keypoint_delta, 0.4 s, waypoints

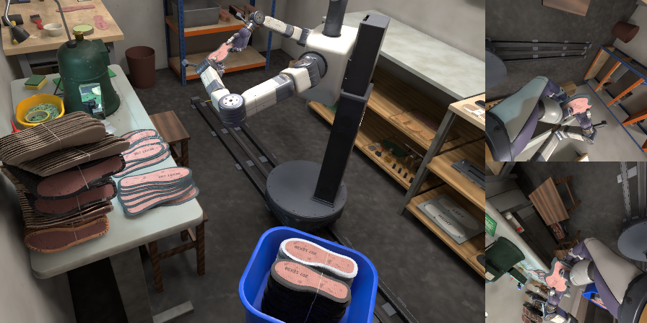R -30 793 1832, -62 -2 -78, -12 99 6, 0, tips 15 38 124, 20 53 125, 4 51 125, -12 48 122, -28 50 110. L -83 793 1650, 24 -20 95, 4 -97 -22, 0, tips 15 -38 124, 22 -54 126, 4 -52 123, -12 -49 121, -28 -50 110. Base. Camera 1706, 4 65 76, 100 -6 0

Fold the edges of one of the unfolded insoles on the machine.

R500500500501495500500504501t501512496i500494498m500497499r500498499l500499500 L500500500500500500500500500t499487495i499507498m499503499r499501500 B500500500
